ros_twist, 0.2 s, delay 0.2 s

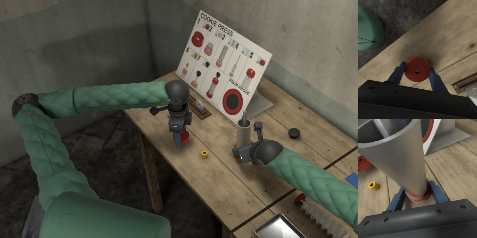R 685 357 27, 15 75 -64, 98 -19 0, 60. L 533 533 38, 0 0 -100, 73 69 0, 58. Base. Camera 34 -368 1117, 35 63 -69, 84 -54 -7

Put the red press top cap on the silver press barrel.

right_twist: {linear: {x: 0.000, y: 0.000, z: 0.000}, angular: {x: 0.00, y: 0.00, z: 0.00}}
right_gripper: {position: 0.050}
left_twist: {linear: {x: 0.085, y: -0.096, z: 0.194}, angular: {x: 0.00, y: 0.00, z: 0.62}}
left_gripper: {position: 0.048}
cmd_vel: {linear: {x: 0.000, y: 0.000}, angular: {z: 0.00}}
